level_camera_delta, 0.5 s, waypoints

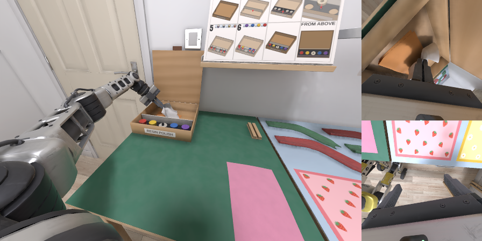R 444 201 -40, 0 100 0, 100 0 6, 110. L -105 301 633, 65 75 12, 67 -63 39, 2. Base. Head 34 32. Camera 368, 0 53 85, 100 0 0

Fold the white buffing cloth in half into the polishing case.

R500500500500500500501 L496509500521528508499 B500500500 E500500
